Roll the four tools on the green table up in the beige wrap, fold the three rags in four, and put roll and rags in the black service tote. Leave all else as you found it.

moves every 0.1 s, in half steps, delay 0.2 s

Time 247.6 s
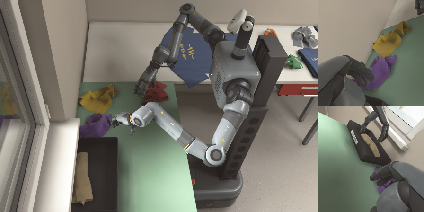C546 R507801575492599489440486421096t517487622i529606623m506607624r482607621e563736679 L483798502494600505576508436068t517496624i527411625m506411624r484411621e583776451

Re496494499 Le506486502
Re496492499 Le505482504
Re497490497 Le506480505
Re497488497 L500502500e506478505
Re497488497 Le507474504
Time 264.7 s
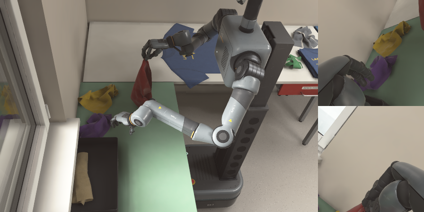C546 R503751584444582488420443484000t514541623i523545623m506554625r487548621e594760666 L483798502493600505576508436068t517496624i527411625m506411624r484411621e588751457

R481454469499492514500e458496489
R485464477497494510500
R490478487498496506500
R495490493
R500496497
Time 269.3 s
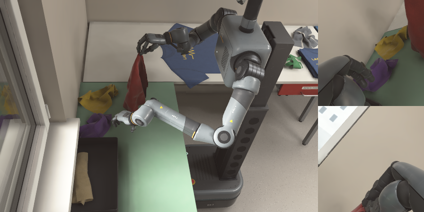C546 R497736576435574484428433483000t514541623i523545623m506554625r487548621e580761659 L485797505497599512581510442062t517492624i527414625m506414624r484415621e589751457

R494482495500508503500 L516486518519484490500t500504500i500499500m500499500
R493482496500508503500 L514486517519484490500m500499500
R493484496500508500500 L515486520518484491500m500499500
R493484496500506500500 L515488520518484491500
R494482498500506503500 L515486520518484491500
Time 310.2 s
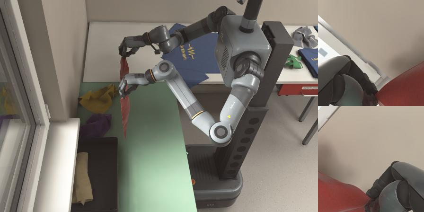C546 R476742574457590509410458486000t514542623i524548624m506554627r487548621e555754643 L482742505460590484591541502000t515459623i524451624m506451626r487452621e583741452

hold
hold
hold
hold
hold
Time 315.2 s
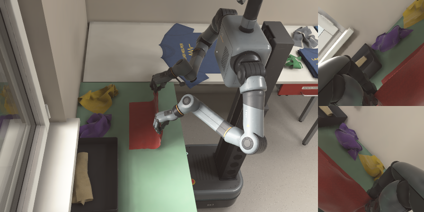C546 R521803578485598513401486490000t514542623i524549624m506555627r487548621e593767656 L526803508487598485599514506000t515458623i524451625m506450626r487452621e620752452

R493500499500500497500 L494500501
R484500500 L486500499500500497500
R476502501 L477500497
R469502500500500497500 L471500497501500496500
R467502499 L470502499
R467502499500498497500 L470500499500498497500
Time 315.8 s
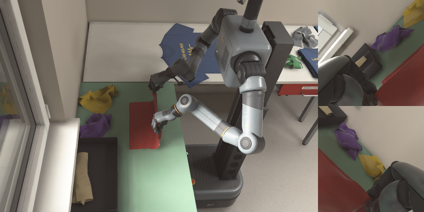C546 R518803578486598513401487490000t514542623i524549624m506555627r487548621e591767655 L524803508488598485599513506000t515458623i524451625m506450626r487452621e617752452

R469504500 L471502497500498497500
R470506502500500497500 L471506497500500497500
R472512500 L471510497
R473512498501500498500 L471512497501500498500
R473514498503500497500e478496492 L470514496501500496500
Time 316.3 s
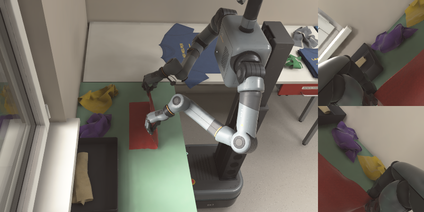C546 R510804578489599512401490489000t514542623i524549624m506555627r487548621e586767652 L517804507491598485599510507000t515458623i524451625m506450626r487452621e610755454

R472514500e477496494 L470514496
R472514500500500497500 L471514497
R473516501 L473514498501498498500
R474516500500502497500 L474516497500498497500e477500507
R477520499 L477520497500500497500
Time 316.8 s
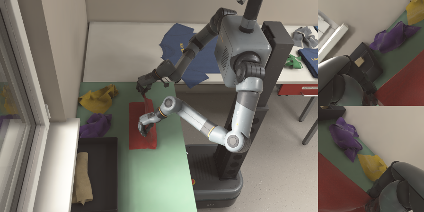C546 R502808578492599513401493489000t514542623i524549624m506555627r487548621e580767650 L508808506493599486599508507000t515458623i524451625m506450626r487452621e605756456

R480522499500500497500 L477524497500500497500
R482524500 L478524498
R479524501500500497500 L478522498500500497500
R480524502 L480524496501500496500
R483524502500502497500 L481524498
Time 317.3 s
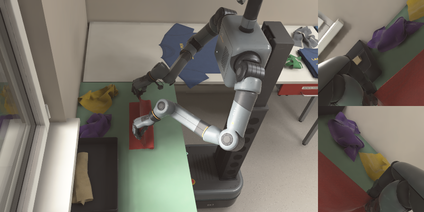C546 R496813578494599513401496490000t514542623i524549624m506555627r487548621e577767647 L502813505496599486600505508000t515458623i524451625m506450626r487452621e599757459

R486526501 L484526497501500496500
R486528501501500496500 L487528497
R489528501501500496500 L487526497500500497500
R492522501 L490522497500498497500
R495514503 L494514498
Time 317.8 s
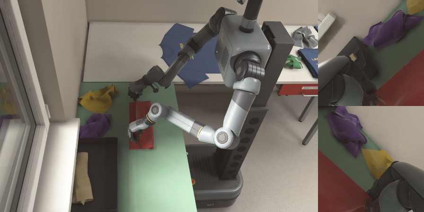C546 R491821578498599514400499491000t514542623i524549624m506555627r487548621e575767644 L497821505500599486600502508000t515458623i524451625m506450626r487452621e595759462

R497506503500500500500 L498506499501500498500
hold
hold
L500500500
R502498501 L502500501
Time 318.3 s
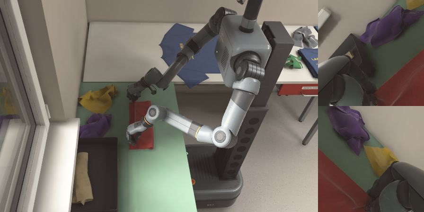C546 R490825579499599514400500491000t514542623i524549624m506555627r487548621e574767643 L495824504501599486600500508000t515458623i524451625m506450626r487452621e593760464

R507492501 L507494501
R517486501 L517486501499500502500
R526478503 L527478502500500503500
R533472504500500503500e515498523 L533472504500500503500
R534470502 L534470502
R534470502500500503500 L533472504499500502500e521488481
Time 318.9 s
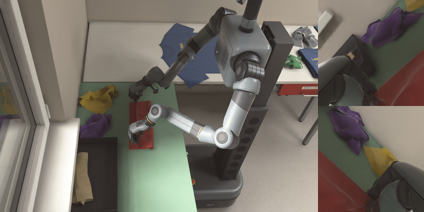C546 R493822579499599514400500491000t514542623i524549624m506555627r487548621e576767644 L498822505500599486600501509000t515458623i524451625m506450626r487452621e596759462

R534472502500500503500 L533472504500500503500
R536472504500500503500 L534472502500500503500
R539474503500500503500 L537476502500500503500
R539476503500500503500 L539478503500500503500
R540480504500500503500 L540478504500500503500
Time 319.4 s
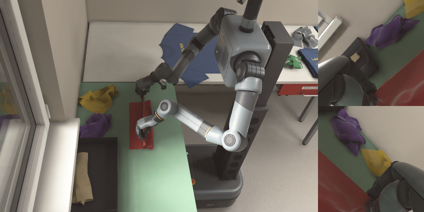C546 R501814580496599514400497491000t514542623i524549624m506555627r487548621e581767650 L506815506498599486600504508000t515458623i524451625m506450626r487452621e603757458

R540480504500500503500 L540480504499502504500
R539478503500500503500 L540480502
R539480503500498503500 L539480503499500502500
R530484501500498503500 L530484504499500502500
R519490502e507496511 L519490502e510490490
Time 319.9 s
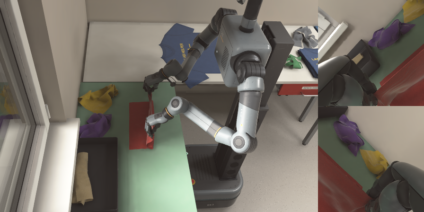C546 R513808581492599513401493491000t514542623i524549624m506555627r487548621e588767654 L518808507494599486599507508000t515458623i524451625m506450626r487452621e612755454

R509496502e499498507 L508496499
L501500498500500500500
L500500500
hold
hold
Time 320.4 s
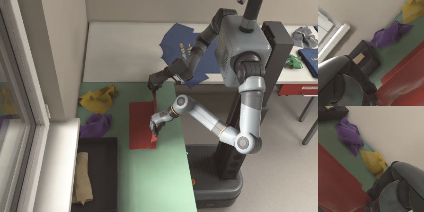C546 R518805581491599513401492490000t514542623i524549624m506555627r487548621e591767656 L523805507493599485599509508000t515458623i524451625m506450626r487452621e615753452

hold
hold
hold
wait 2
R493504499 L493504499
R486508499 L486508499
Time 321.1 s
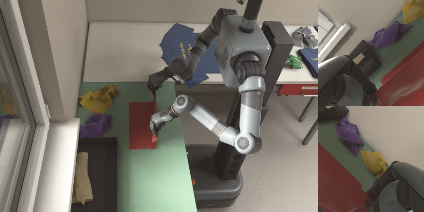C546 R518805581491599513401492490000t514542623i524549624m506555627r487548621e591767656 L523805507493599485599509508000t515458623i524451625m506450626r487452621e615753452

R478512498 L478514498501500498500
R473516498498502499500 L474516497
R473518498 L471516497501500498500
R474518497 L473516498501500498500
R474518497 L474518497
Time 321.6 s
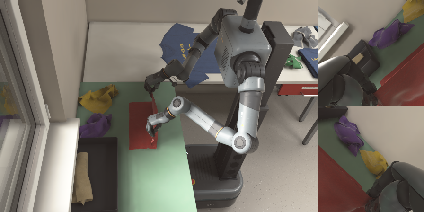C546 R513808581492599513401493491000t514542623i524549624m506555627r487548621e588767654 L518808506493599486599508508000t515458623i524451625m506450626r487452621e612754454

R474520500501500498500 L476520498500500497500
R476522498500500497500 L476520498
R476522498 L476522498500498497500
R476522498500500497500 L476522498
R474522500 L474522497501500498500
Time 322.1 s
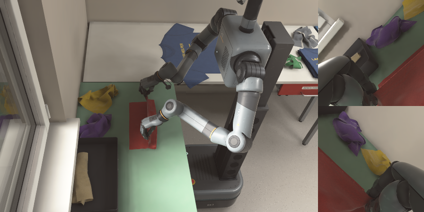C546 R506813580493599513401494491000t514542623i524549624m506555627r487548621e585768651 L512813506495599486600506508000t515458623i524451625m506450626r487452621e607757457

R474520497 L474522497501500498500
R476522498500502497500e480496489 L476522498501500496500e475500508
R477524499 L478522498
R477524497500500497500 L477522499500500497500
R478524498500500497500 L477524499
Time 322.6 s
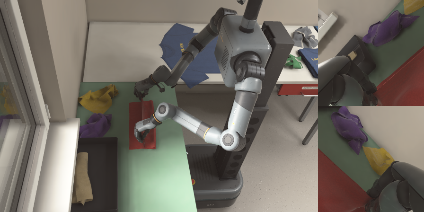C546 R499820579496599513400497492000t514542623i524549624m506555627r487548621e580768648 L504820505498599486600503508000t515458623i524451625m506450626r487452621e601759460

R478522498500500497500 L478522498500500497500
R483518499 L484518497
R490510500501500498500 L488512498501500498500
R496504499
hold
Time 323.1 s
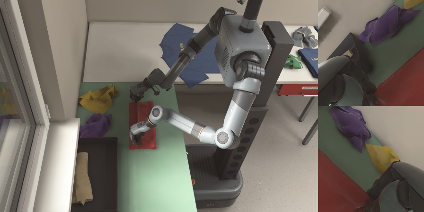C546 R494826579498599513400499491000t514542623i524549624m506555627r487548621e577768644 L499825505501599486600501509000t515458623i524451625m506450626r487452621e596760463

hold
hold
R496504502497500500500 L496504499
R493508502 L493508499503500500500
R490512502497500500500 L491510498
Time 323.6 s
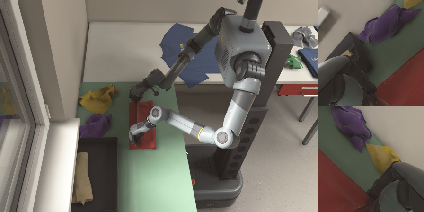C546 R493826579499599514400500491000t514542623i524549624m506555627r487548621e576768644 L499826505501599487600500509000t515458623i524451625m506450626r487452621e596760463

R488512498496500499500 L487512497504500501500
R487512500 L484514497
R484512500497500500500 L484512497503498500500
R487510500 L488508498
R493506499 L493504499
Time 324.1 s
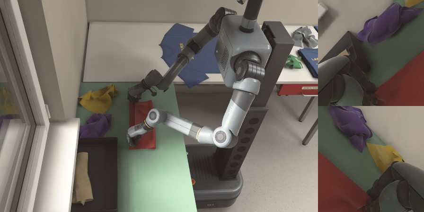C546 R490829579499599511400500491000t514542623i524549624m506555627r487548621e575768643 L495830505501599489600500509000t515458623i524451625m506450626r487452621e594761465

R497502500
hold
L500500500
hold
Rt507529486m500486493 Lt506472486
R497500500t506517492i499492496m500494495r499507501 L497500500t504483493i499508496m500503496r499493501
R496498499t504494499i501512501m500509497r499517502 L494500498t503505499i501490500m500490498r498482501
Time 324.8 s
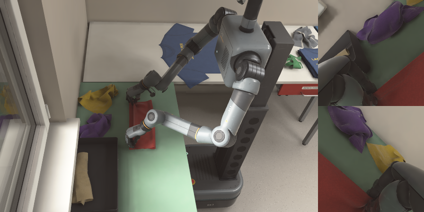C546 R489831579499599510400500491000t514542623i524549624m506555627r487548621e574768642 L494831504501599490600500510000t515458623i524451625m506450626r487452621e593761466

R493498499t503478501i502525501m500518498r498525501 L494500498t502520502i502477501m500479499r498475500
R493500499t504474501i502526500m500516499r498518500 L493498499500502500500t502526501i502478500m500476500
R494500498m500514500r499509499 L493498499i502482500m500484500r499490499
R494500498t500491500i501507499m500506500r499506499 L493500499t500510499i501492499r500495499
R493500499t500498500i500501500 L494500501t500502500i500497500
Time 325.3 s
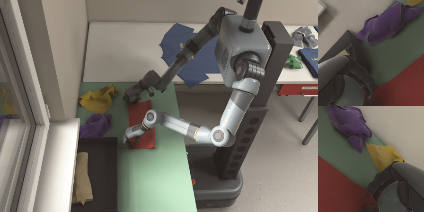C546 R487830579499599510400500491026t517526623i525569625m506569625r485570622e574767641 L492831504501599490600500509024t517473624i525432625m506432625r485430622e592761466

R493498499501500498500 L494500501
R493498499t500501500r500501500 L494500501
R493498499 L493500499
R494500501 L493498499
R496500499 L494498501
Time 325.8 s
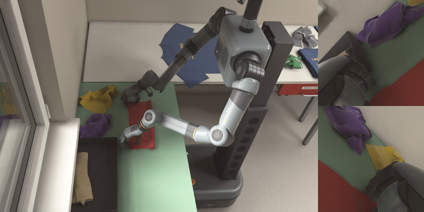C546 R486830578500599511400501491041t517518623i526575625m506575625r485575621e572767640 L491831504501599490600500509041t517482624i526425625m506425625r485425621e590761467

R494500498 L494500501
R493498499 L494500501
L496500499
L496500499
Lm500498500
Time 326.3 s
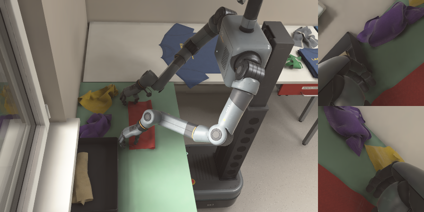C546 R484830578499599511400500491040t517518623i526575625m506575625r485575621e571767639 L489830504501599490600500509040t517482624i526425625m506426625r485425621e589761468

Lm500497500
L498498499t500501500i500499500m500495500r500498500
R500488500 L500488500501502498500t500507500i501493500m500488500r499492500
R503474503497500500500 L503476500501504498500t500513500i501488500m500481500r499487500
R506462505497498500500 L507462501503508500500t500513500i501487500m500478499r499487500
R507456511497496500500e502490530 L512460505503514500500m500483499e505478468
R508458519497492500500e502486538 L511466512504522498500
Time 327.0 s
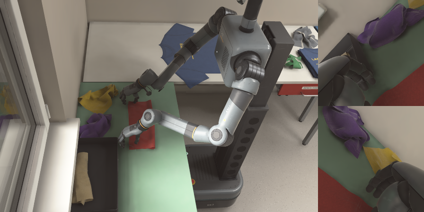C546 R484827578499600510400500491040t517518623i526575625m506575625r485575621e571767640 L490828504501600490600500507053t517488624i527418625m506418625r484418621e590760466

R510466526497488500500 L509474518503530497500m500496500
R510472529498486499500 L509480520501532498500m500505501
R510472532497488497500 L509480520503534500500m500508501
R510472532497488497500 L509480520504534498500
R509470530497486500500 L508478519504534498500
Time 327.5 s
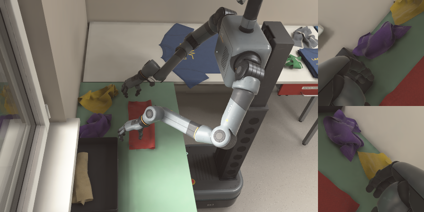C546 R486817583498600507401500483040t517518623i526575625m506575625r485575621e573763650 L492820507500600492599499486074t517496624i527410625m506403624r484410621e590754459

R510470529497486500500 L508480519503534500500
R510472529498488499500 L508480519503534500500
R509472530498486499500 L509480520504532498500
R510472529497486500500 L508480522504532498500
R509480523497488500500 L507490526501534498500
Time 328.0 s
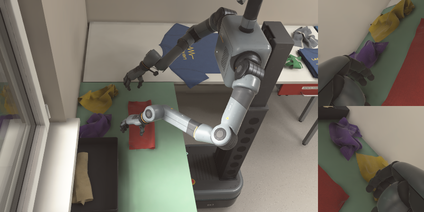C546 R489810591499600505404500471040t517518623i526575625m506575625r485575621e576758661 L494815513498600495589500455070t517496624i527410625m506409625r484410621e588746453

R509488518498490499500 L507500532501534498500
R509490515498490499500 L508506535501534498500
R509492515498490499500 L508506535501534498500
R510492516498490499500 L506504536501534498500
R510492516498490499500 L506504536501532498500
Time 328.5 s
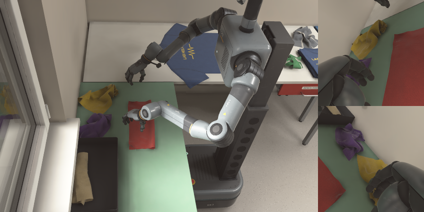C546 R491804597498600502408500461040t517518623i526575625m506575625r485575621e579752669 L496813521498600498571500429070t517496624i527410625m506409625r484410621e581739452

R509492515498490499500 L509504536501532498500
R509490515498488499500 L509506536500534497500e465486518
R510490513498488499500 L508506535500534497500e466488519
R509492515498490499500 L506504536501534498500e468496523
R510492516498490499500 L508504535501534498500
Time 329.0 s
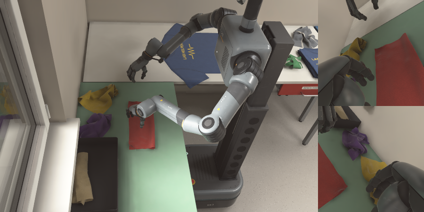C546 R494802602499600501413500451040t517518623i526575625m506575625r485575621e581746675 L499814530499600499545499411070t517496624i527410625m506409625r484410621e572735455

R510490516500490500500 L506506533500532500500
R513490519500486500500 L507514532500530500500
R516490518498484499500 L507522526501524498500
R513492516498486499500 L503524518501514498500
R510494513500490500500 L502520510500508500500
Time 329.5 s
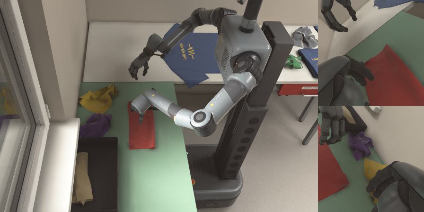C546 R497800606499600500418500442040t517518623i526575625m506575625r485575621e583739680 L501816540500600500516500401070t517496624i527410625m506409625r484410621e565736463

R505496507500494500500 L502512504
hold
hold
R500500500
hold
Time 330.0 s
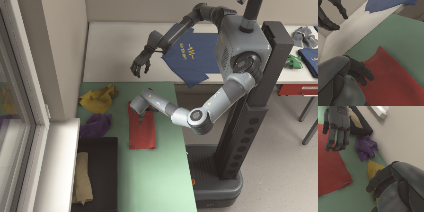C546 R499798609500600500423500436040t517518623i526575625m506575625r485575621e584734683 L501821543500600500508500400070t517496624i527410625m506409625r484410621e563739466

L503506500
L504512501
L507518504
L509522502
L509526502499498502500
L507526501
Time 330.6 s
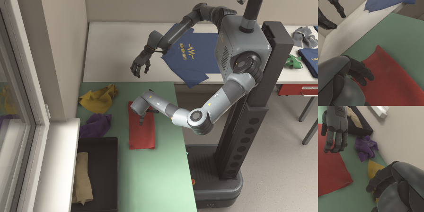C546 R499798609500600500423500436040t517518623i526575625m506575625r485575621e584734683 L502824543500600500508500400070t517496624i527410625m506409625r484410621e564740467

L504526501
L503524500
L502520501
L500514500
hold
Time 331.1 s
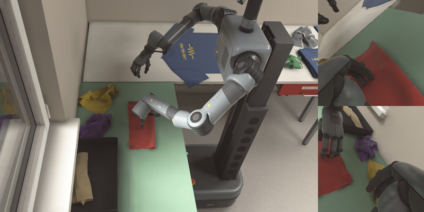C546 R499798609500600500423500436040t517518623i526575625m506575625r485575621e584734683 L504830543500600500509500400070t517496624i527410625m506409625r484410621e565743469

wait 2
L500502500
L500504500
L500506500
L501508498
L501508498
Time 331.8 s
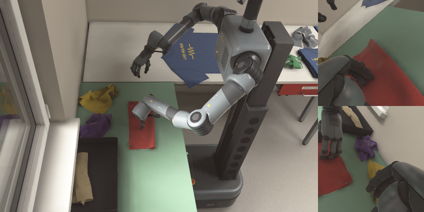C546 R499798609500600500423500436040t517518623i526575625m506575625r485575621e584734683 L504832543500600500509500400070t517496624i527410625m506409625r484410621e565744470

L500508500
L501508498
L501508498
hold
hold
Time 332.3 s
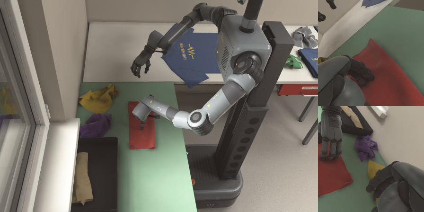C546 R499798609500600500423500436040t517518623i526575625m506575625r485575621e584734683 L504833544499600500509500400070t517497624i527410625m506410624r484410621e565745470

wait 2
Lt500496500i500504500m500505500r500505500
hold
Lt500496500m500505500r500505500
Lt500496500i500505500m500505500r500505500
L501506496t500496500m500505500r500505500
Lt500495500i500505500m500505500r500505500
Lt500495500i500505500m500505500r500505500
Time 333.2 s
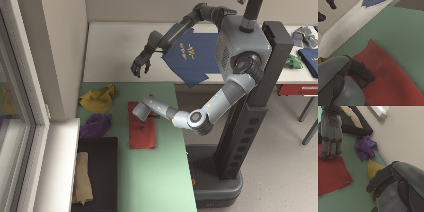C546 R499798609500600500423500436040t517518623i526575625m506575625r485575621e584734683 L504833544499600500509500400064t516494624i527413625m506414624r484415621e565745470

Lt500495500i500505500m500505500r500505500
L501508498t500495500i500505500m500505500r500505500
Lt501495500i500505500m500505500r500505500
Lt501495500i500505500m500505500r500505500
L501506496t501495500i500505500m500505500r500505500
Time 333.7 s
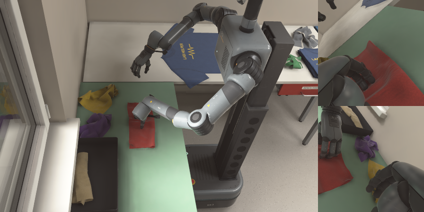C546 R499798609500600500423500436040t517518623i526575625m506575625r485575621e584734683 L504833544500600500509500400053t516490624i527418625m506421624r485423621e565745470

Lt500495500i500505500m500505500r500505500
Lt500495500i500505500m500505500r500505500
L500508497t500495500i500505500m500505500r500505500
Lt500495500i500505500m500505500r500505500
Lt500495500i500505500m500505500r500505500
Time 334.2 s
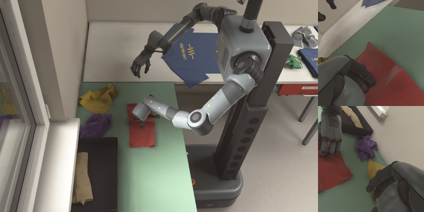C546 R499798609500600500423500436040t517518623i526575625m506575625r485575621e584734683 L504833544500600500509500400042t517484624i526424625m506428624r485431621e565745470

L501506498t500495500i500504500m500505500r500505500
Lt500495500i500504500m500505500r500505500
Lt500494500i500504500m500505500r500505500
Lt500494500i500504500m500505500r500505500
Lt500494500i500504500m500505500r500505500
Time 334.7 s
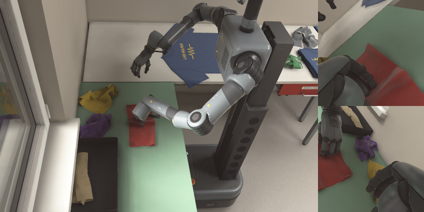C546 R499798609500600500423500436040t517518623i526575625m506575625r485575621e584734683 L504833544500600500509500400031t516480624i526430624m506435625r486438621e565745470

L501508498t501494500i500504500m500505500r500505500
Lt501494500i500504500m500505500r500505500
L501506498t501493500i500504500m500505500r500505500
Lt500493500i500504500m500506500r500505500
Lt500493499i500504500m500506499r500505500
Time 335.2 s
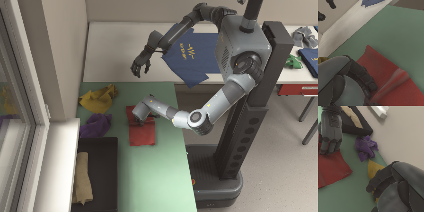C546 R499798609500600500423500436040t517518623i526575625m506575625r485575621e584734683 L503833544499600500509500400017t516473624i525436624m506443625r487446621e565745470

Lt500493499i500504500m500506499
Lt501493499i500504500m500505499
Li500504500m500504500
Lt501496500i500505500
L503508497t500499500i500505500m500501500
